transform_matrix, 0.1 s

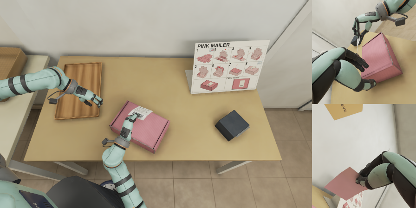R 491 87 201, 89 16 -43, 42 8 90, 0, tips 12 33 104, 17 41 105, 3 43 105. L 419 275 192, 8 -15 -98, -49 85 -18, 30, tips 13 -18 104, 17 -60 105, 4 -61 105. Base. Camera 265 -166 897, 41 28 -87, 61 -79 4
right matrix: -0.176 0.419 0.891 0.491 0.984 0.076 0.159 0.087 -0.002 0.905 -0.426 0.201; gripper: 0.000; thumb: 0.012 0.033 0.104; index: 0.017 0.041 0.105; middle: 0.003 0.043 0.105
left matrix: -0.866 -0.493 0.084 0.419 -0.500 0.852 -0.154 0.275 0.005 -0.176 -0.984 0.192; gripper: 0.030; thumb: 0.013 -0.018 0.104; index: 0.017 -0.060 0.105; middle: 0.004 -0.061 0.105
base: 0.000 0.000 0.000

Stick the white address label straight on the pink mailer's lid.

right matrix: -0.159 0.421 0.893 0.491 0.987 0.038 0.158 0.084 0.032 0.906 -0.422 0.185; thumb: 0.015 0.044 0.100; index: 0.017 0.038 0.103; middle: 0.003 0.041 0.104
left matrix: -0.883 -0.466 0.061 0.435 -0.470 0.870 -0.150 0.268 0.017 -0.161 -0.987 0.186
